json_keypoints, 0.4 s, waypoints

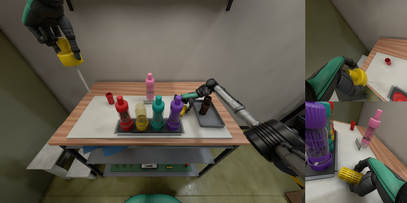R 580 -197 40, -27 19 -94, 53 85 1, 36, tips 15 21 124, 24 72 125, 7 72 125, -10 40 62, -21 39 57. L 463 265 419, 0 -1 -100, -46 -89 1, 50, tips 15 -13 125, 24 -76 125, 7 -79 126, -11 -43 56, -22 -42 51. Base. Head 0 38. Camera 118 0 521, 75 0 -67, 0 -100 0
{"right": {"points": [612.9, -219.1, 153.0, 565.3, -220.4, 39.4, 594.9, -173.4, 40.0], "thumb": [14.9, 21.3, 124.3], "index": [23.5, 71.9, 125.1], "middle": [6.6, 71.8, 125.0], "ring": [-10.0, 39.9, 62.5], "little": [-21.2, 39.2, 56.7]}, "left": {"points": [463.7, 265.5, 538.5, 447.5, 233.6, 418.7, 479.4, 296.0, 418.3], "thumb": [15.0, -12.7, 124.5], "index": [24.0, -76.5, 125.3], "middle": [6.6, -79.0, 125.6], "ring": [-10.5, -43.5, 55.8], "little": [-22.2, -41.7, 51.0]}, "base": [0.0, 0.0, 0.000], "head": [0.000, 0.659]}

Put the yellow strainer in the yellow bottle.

{"right": {"points": [608.9, -216.2, 159.1, 570.2, -213.5, 43.8, 591.6, -178.9, 44.6], "thumb": [16.8, 39.0, 120.4], "index": [22.5, 61.9, 123.1], "middle": [6.3, 64.6, 122.8], "ring": [-9.9, 40.9, 58.0], "little": [-20.8, 39.9, 52.9]}, "left": {"points": [463.6, 265.5, 538.6, 450.7, 240.2, 418.8, 475.9, 289.4, 418.5], "thumb": [18.6, -57.6, 110.6], "index": [21.4, -52.7, 119.3], "middle": [6.0, -55.0, 117.8], "ring": [-10.7, -43.7, 55.5], "little": [-21.6, -41.3, 51.6]}}
